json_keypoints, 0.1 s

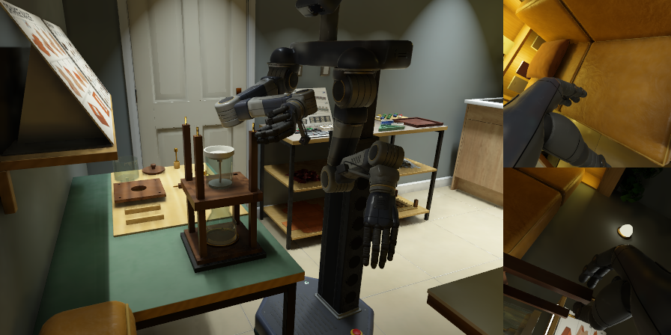R 424 266 341, 97 -5 -24, 7 100 5, 28, tips 15 25 124, 24 68 125, 6 68 125, -10 40 66, -22 39 59. L 223 482 86, 0 0 -100, -70 -72 0, 96, tips 15 12 123, 21 -106 124, 4 -106 125, -13 -107 122, -28 -104 102. Base. Camera 810 1046 547, -41 -86 -32, -90 43 0
{"right": {"points": [307.1, 271.6, 369.8, 422.0, 241.8, 340.0, 425.1, 289.3, 342.6], "thumb": [15.0, 25.4, 124.1], "index": [23.6, 68.2, 125.4], "middle": [6.2, 68.1, 125.2], "ring": [-9.6, 40.0, 65.9], "little": [-21.7, 39.1, 59.4]}, "left": {"points": [223.2, 481.6, 205.8, 182.7, 440.2, 85.8, 263.5, 523.4, 85.9], "thumb": [15.0, 12.0, 123.1], "index": [21.1, -105.7, 124.2], "middle": [4.0, -106.2, 125.3], "ring": [-12.6, -106.9, 121.5], "little": [-28.2, -104.4, 102.2]}, "base": [0.0, 0.0, 0.000]}

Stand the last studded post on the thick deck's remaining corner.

{"right": {"points": [289.8, 260.6, 387.9, 404.7, 230.9, 358.3, 407.7, 278.3, 360.8], "thumb": [14.9, 25.6, 124.1], "index": [23.6, 68.0, 125.4], "middle": [6.2, 68.0, 125.2], "ring": [-9.6, 39.7, 65.9], "little": [-21.3, 39.1, 58.8]}, "left": {"points": [223.1, 481.6, 205.8, 182.5, 440.4, 85.7, 263.3, 523.6, 85.9]}, "base": [0.1, 0.0, 0.000]}
